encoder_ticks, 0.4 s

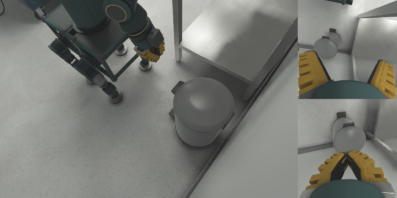R joints -11 64 -12 109 -24 -3 26, 521 -70 646, 19 19 -96, -6 98 18, 0. L joints -24 29 -29 130 -16 23 12, 422 195 833, 0 0 -100, 0 100 0, 87. Torso joints 21. Camera 791 -311 1075, -39 23 -89, 75 64 -16
1921,2776,1909,3290,1777,2017,2349,0,1780,2381,1717,3532,1866,2314,2189,87,21

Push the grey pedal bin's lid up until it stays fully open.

1909,2952,1897,3245,1813,1819,2343,0,1780,2381,1717,3532,1866,2315,2189,87,21
